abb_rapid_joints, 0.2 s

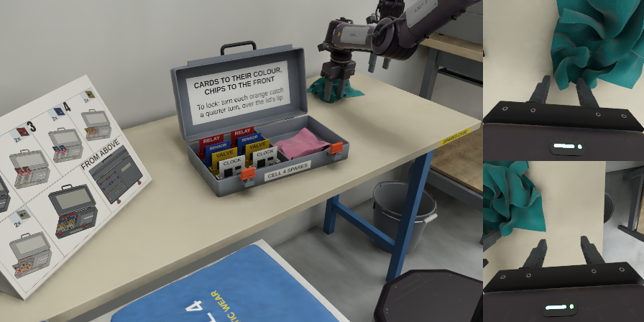R joints 82 9 -113 52 -64 6 136, 600 -100 96, 5 0 -100, 0 -100 0, 60. L joints 41 1 -23 43 -44 -70 62, 608 93 30, 9 0 -100, 0 -100 0, 47. Torso joints 883. Base. Camera -431 1086 638, 73 -43 -53, -51 -86 0
T_ROB_R: MoveAbsJ [81.9,9.4,-112.8,51.6,-63.5,5.8,135.9], vmax, fine, tool0;
T_ROB_R: g_MoveTo 60.4;
T_ROB_L: MoveAbsJ [40.5,0.8,-23.3,42.6,-44.3,-70.0,61.6], vmax, fine, tool0;
T_ROB_L: g_MoveTo 47.0;
Set_torso [883.1];
Set_base [0.0,0.0,0.0];

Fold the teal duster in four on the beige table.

T_ROB_R: g_MoveTo 60.9;
T_ROB_L: MoveAbsJ [40.7,0.8,-23.9,41.8,-43.5,-69.3,61.2], vmax, fine, tool0;
Set_base [0.0,0.2,0.0];
